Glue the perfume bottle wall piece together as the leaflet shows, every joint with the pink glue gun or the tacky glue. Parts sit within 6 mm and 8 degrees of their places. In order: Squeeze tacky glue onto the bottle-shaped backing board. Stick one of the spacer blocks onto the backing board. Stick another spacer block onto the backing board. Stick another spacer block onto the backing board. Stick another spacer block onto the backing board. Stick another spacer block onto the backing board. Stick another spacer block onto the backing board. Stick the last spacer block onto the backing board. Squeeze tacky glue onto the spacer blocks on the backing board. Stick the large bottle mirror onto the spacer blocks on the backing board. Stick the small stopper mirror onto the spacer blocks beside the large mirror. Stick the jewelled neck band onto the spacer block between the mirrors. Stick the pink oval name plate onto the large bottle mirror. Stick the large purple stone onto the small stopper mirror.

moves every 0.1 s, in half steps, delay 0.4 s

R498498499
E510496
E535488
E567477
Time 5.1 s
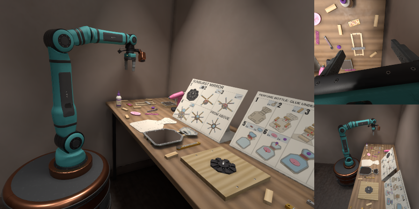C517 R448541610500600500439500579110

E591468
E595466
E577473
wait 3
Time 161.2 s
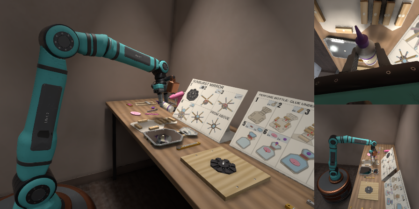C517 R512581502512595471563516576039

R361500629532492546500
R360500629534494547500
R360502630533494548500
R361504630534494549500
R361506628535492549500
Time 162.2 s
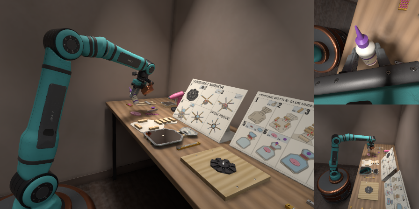C517 R458582554454588510544513589039

R429556564531494546500
R460558535520496529500
R484550510
R496536499
hold
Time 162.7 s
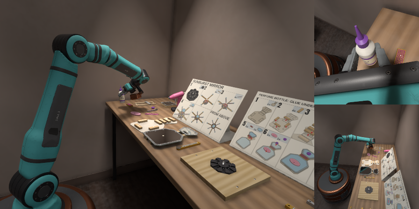C517 R433588577425561526535503594039

R499508498501500502531
hold
hold
hold
hold
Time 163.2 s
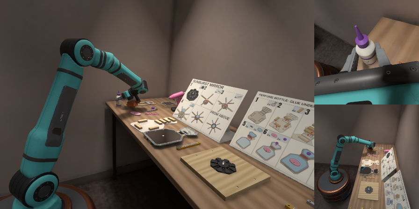C517 R430596579420552529534500594039

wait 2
R505492485
R511484473
R519476453
R525470440
R527472433498494494500
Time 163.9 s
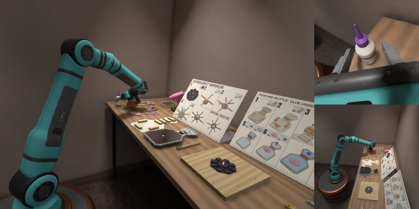C517 R430597579419552529534500594070

R528474430494488489505
R530478423489478481500
R534484413483468474506
R541490395477458465500
R548492376473450460507
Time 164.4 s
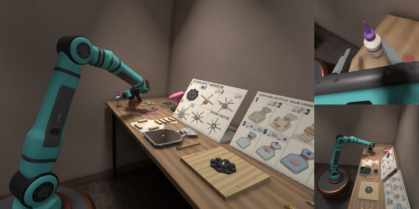C517 R435592569420553527532500595074

R556496354468442452500
R564498337464436447506
R572500326462430443500
R575498322460428442506
R579498322459428442500
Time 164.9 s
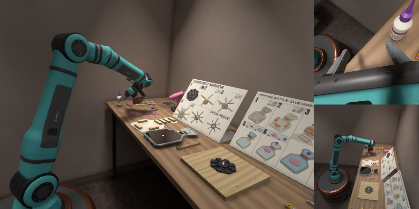C517 R442591548431572498507510599087

R580498323459428441506
R581498326459428441500
R578496332460428441504
R573494346462432444500
R567494363465436448500
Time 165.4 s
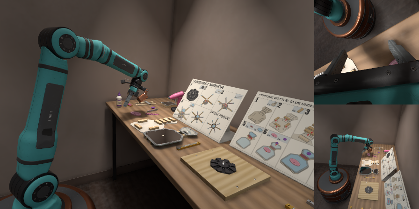C517 R457591515473585454472539588105

R555494387469444456500
R548494405473452460500
R539494420477458467500
R534496428479462469500
R535496428478458467500
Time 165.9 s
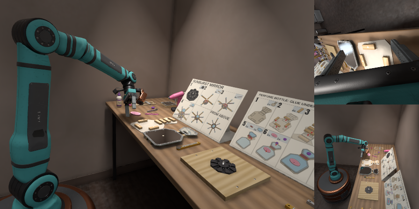C517 R471591485527571435459570559109

R539494422475454462500
R543492419472446457500
R540490424469442452500
R530492444473448457500
R518494465477456465500
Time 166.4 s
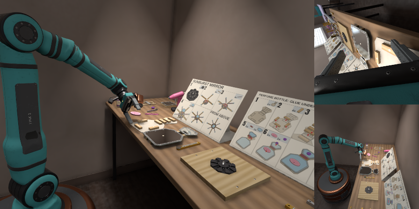C517 R478591470559550437464586535109

R508496484485472479500
hold
hold
hold
hold
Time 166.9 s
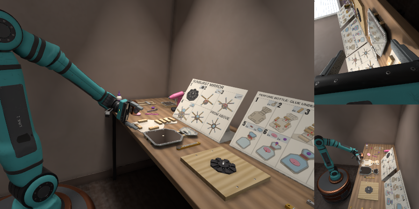C517 R484589460586521454481598510109

R510504493
R522512490
R531520485
R532522484
R532518484
R530514483
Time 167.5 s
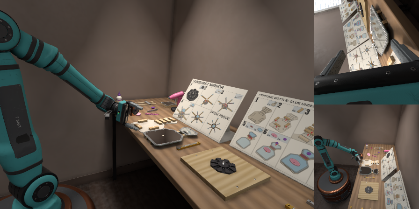C517 R485590459588519456483598508109

R528508484
R528502484
R525498483
R523498487
R514498491
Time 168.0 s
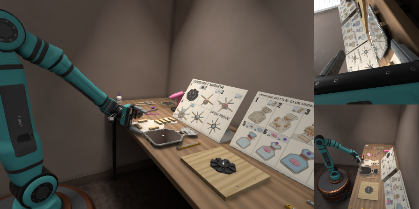C517 R492594457588519456483598508109

R506498495
hold
hold
hold
R499498498500502500487
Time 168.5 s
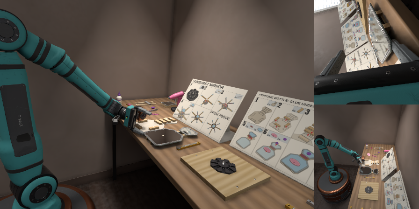C517 R496594454588519456482598508109

R497498499501502502474
hold
R498498501504500503486
R498498501
R498498501502500504487
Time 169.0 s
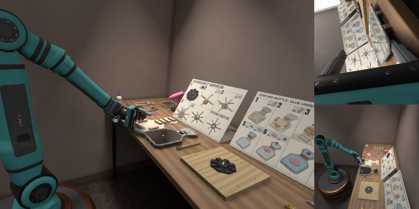C517 R496594454587520456482598509083

R497500499502500504500
R497500499502500504487
R497500499502500504500
R497498499502500504486
R497498499502500504500
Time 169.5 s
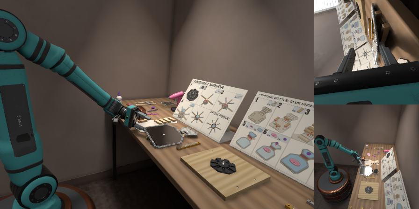C517 R496594454587522456480598510057

R497498499502500504487
R497498499502500504500
R497498499502500504490
R497498499502500504500
R497498499502500504497
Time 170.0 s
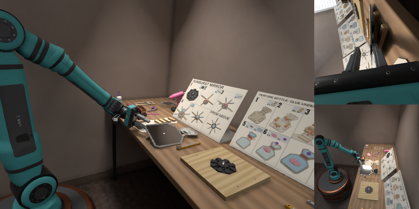C517 R496594454586525456478597511017

hold
R500498500501500502504
hold
R499498498500500500495
hold
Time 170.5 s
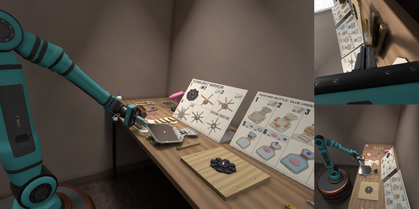C517 R496595454586528456475596512003

hold
hold
R497496499
R497488499
R498474501
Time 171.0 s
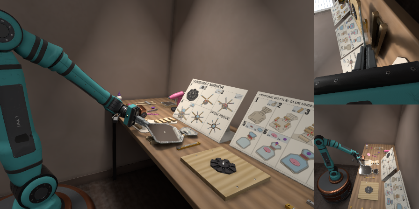C517 R496595454586528456475596513003

R494450510501498497500
R484434523501496497500
R469434551500492496500
R452450575498492496500
R442472595498490496500
R436488603499490498500
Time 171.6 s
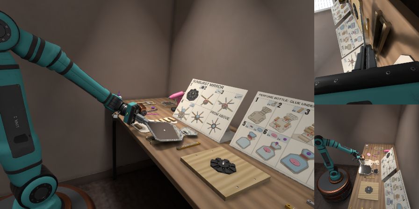C517 R495589456586529457474596513002

R436502606499490498500
R435510605499492498500
R438514602499492498500
R443518594499492498500
R454514576499492498500
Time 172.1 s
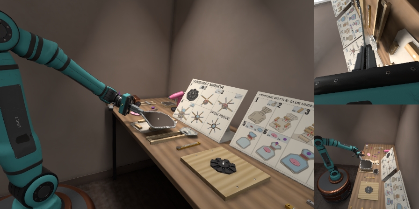C517 R485583473588528462474596511002

R465512556502492499500
R480506533
hold
hold
R500498500499500498500
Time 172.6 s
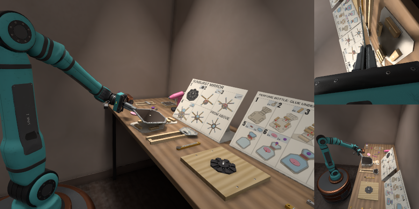C517 R474587490590528467474596509002

hold
hold
R497506499
R497514499
R496526499
R496532499
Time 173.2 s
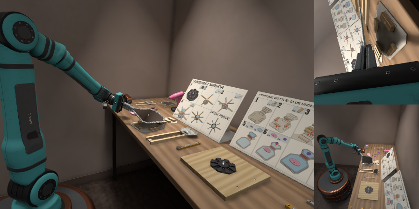C517 R473587493591528468474596509003

R497530499
R497524499499500498510
R499514498499500498507
R499506498499500498512
R499502498499500496500
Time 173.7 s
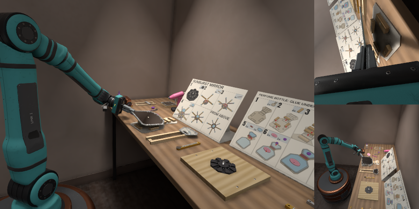C517 R473592493591528468474596509003

R499498496498500494526
R499496498498500494500
R499494498497500492517
R499494498497500492500
R499496498497500492516
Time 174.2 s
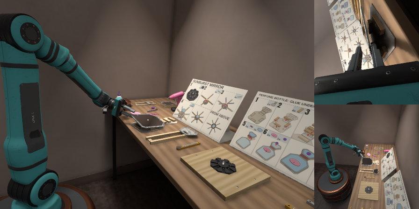C517 R473595493591526468475597508039

R499496498497500492500
R499494498498500492516
R501494497498500492500
R501496497499500492512
R501496497499500492500
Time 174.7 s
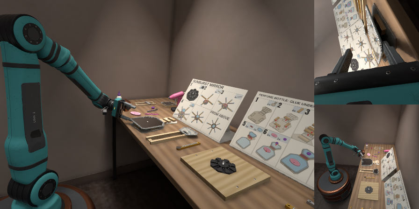C517 R473594493592521468480598507072

R499496498498500494509
R499496498498500494500
hold
R497498497
R495498498499500498500
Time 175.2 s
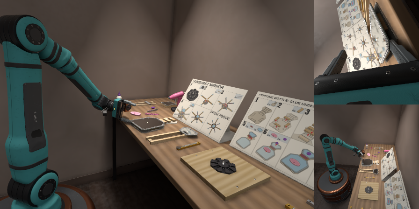C517 R473593493593516468485599505110

R487498500
R480498505
R469498509
R462496511
R454486513
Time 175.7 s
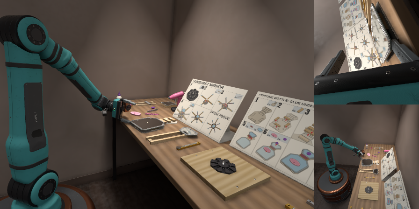C517 R472593493594514468487599505110

R452476514
R463476510
hold
hold
hold
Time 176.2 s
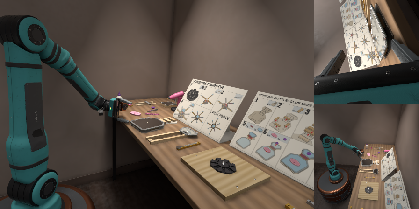C517 R465592496594514468487599504110

hold
R499486498
R503474497504504501500
R515454489520522502500
R534442477537540504494
R564440464554558503500
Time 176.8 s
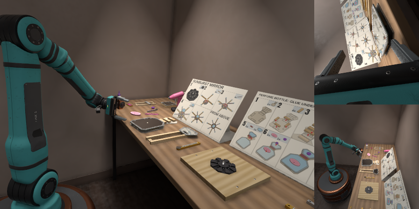C517 R462590496594514468487599504110

R589448454564566504497
R612460447567572504500
R624472445568574504497
R633482444568574505500
R639490445570574504500
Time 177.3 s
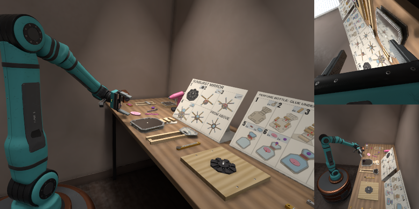C517 R470581492582526449489594531101

R643496444570572503500
R645502447569572503495
R645508449568572504500
R644514452567572505500
R645518454569572504500
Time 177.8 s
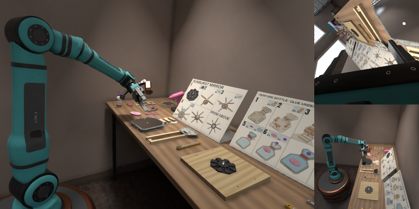C517 R496578482550557435513569571098

R645524457569572503500
R640530461570572504500
R634538465569572504500
R618546471568570504500
R599552479562566504500
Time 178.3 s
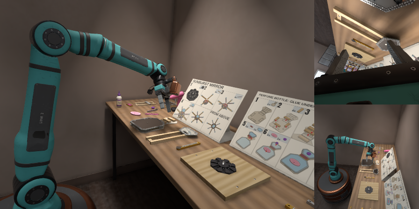C517 R524581473518586452550534580093

R570550487552556503500
R543544494540542501500
R520528499524526500500
hold
hold
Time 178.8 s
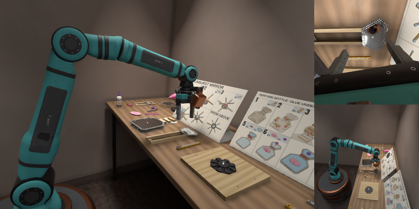C517 R547590467500599489582506557093

hold
hold
hold
hold
hold
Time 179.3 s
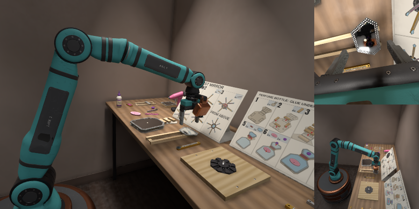C517 R550594467500600500588500547093

R495498502
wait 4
R497516501
R497534501
R496554503
R496560503
R497552501
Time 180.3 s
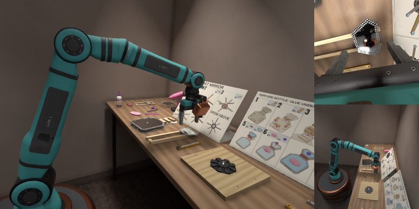C517 R549595468500600500588500547093

R497540501
hold
hold
hold
hold
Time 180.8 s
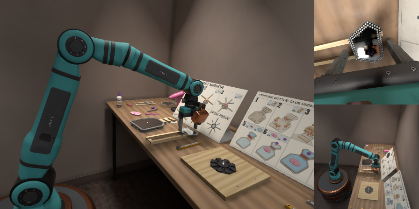C517 R549605468500600500588500547093

R498498499500500500460
R498498499500500500460
R498498499500500500460
R497498501500500500490
R497496501500500500490
R497486501500500500490
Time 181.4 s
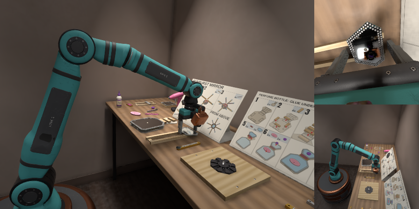C517 R549607468500600500588500547076

R497472501
R493446510
R488426523500498500500
R473416556500494500500
R457418588500492500500
R442436619500490500500
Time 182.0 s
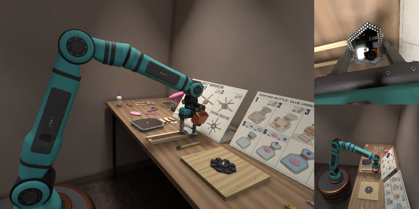C517 R549604468500600500588500547075

R435452636500490500500
R431474643500490500500
R431490643502490501500
R432514637502490501500
R439532625502490501500
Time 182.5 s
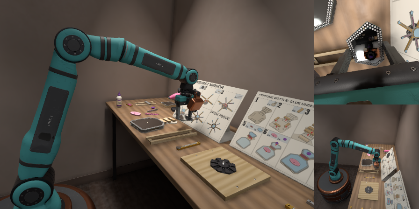C517 R541590485500600499586500551075

R453548594
R469552564503494499500
R483540532
hold
hold
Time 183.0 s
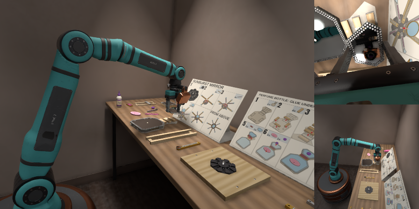C517 R529593511500600499582501557075

R498500499500500500500
hold
hold
hold
hold
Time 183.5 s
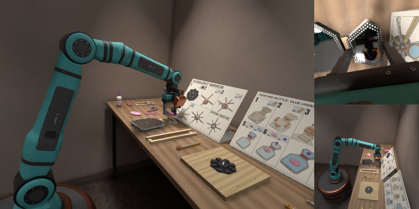C517 R527598515500600500581500558075

R500496497
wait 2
R500508497
R498520499
R498536499500498500500
R497542500
R497540500
R498530499
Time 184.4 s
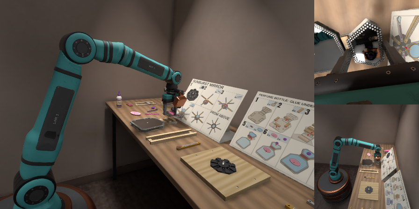C517 R528599514500600500581500558075

hold
R498506499500500500510
R498500499500500500509
hold
hold
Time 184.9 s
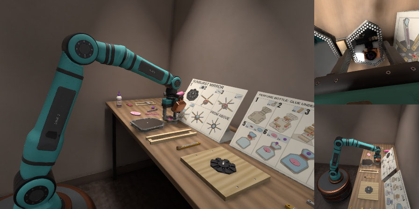C517 R527606515500600500581500559075

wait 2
R498486499
R497470500501498498500
R489442509500488500500
R476420522500472503500
R450412553501454508500
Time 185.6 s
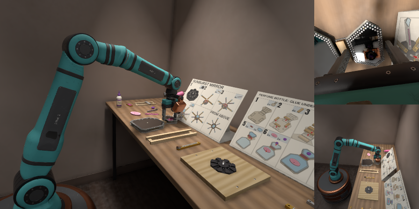C517 R527606514499600500581501559084

R424420580501440511500
R404436604502434513500
R391450615501432513500
R386462621501434512500
R385470623503436512500
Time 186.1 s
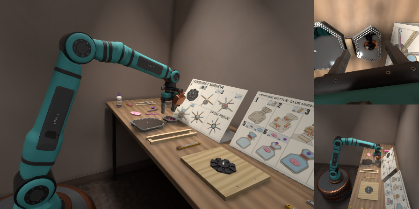C517 R521593521496600500567503574084

R383478623502438513500
R383484623503438512500
R382490624501440512500
R385496624502440512500
R384500622503438512500
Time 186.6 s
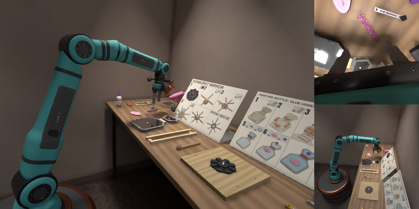C517 R500586544490599497528506596084

R384506622502438512500
R384512620503436514500
R386520619502436514500
R394534613503434515500
R403546603502434513500
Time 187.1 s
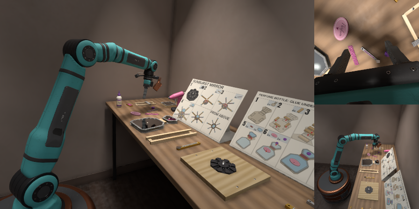C517 R478585569485598492486506599084

R425554579502440512500
R449554552501452510500
R473538526501470506500
R488520509502484504500
hold
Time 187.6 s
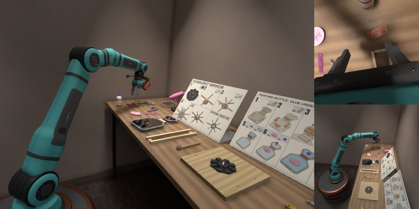C517 R457592591481597485445502583084

hold
hold
hold
R494514495
R488532489500502500500
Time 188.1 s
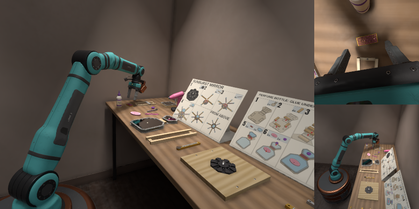C517 R454597594481597483434500575084

R484550485
R482558484
R485550487
R488538489
R494520492
R497510495
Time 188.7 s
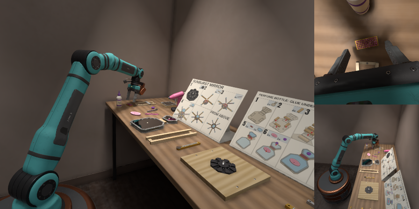C517 R452604593480597483434500575084

hold
hold
hold
hold
R500496497500500500460
